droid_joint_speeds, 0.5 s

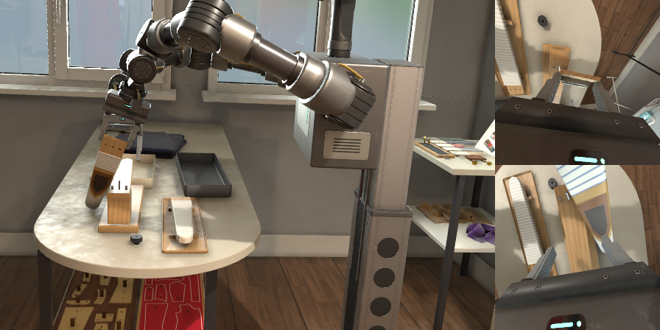R joints 101 14 -113 65 -55 33 -124, 648 -79 180, -2 41 -91, 100 9 2, 86. L joints 118 12 -116 88 -60 11 82, 636 94 270, 33 -10 -94, 94 10 32, 61. Torso joints 735. Base. Camera 384 1603 614, -6 -97 -25, -100 5 6

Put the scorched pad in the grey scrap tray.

[-0.24, 0.20, 0.22, -0.03, 0.40, 0.16, -0.21, 0.22, 0.00, 0.00, 0.00, 0.00, 0.00, 0.00, 0.00, 0.57, 0.000, 0.000, 0.000, 0.000]
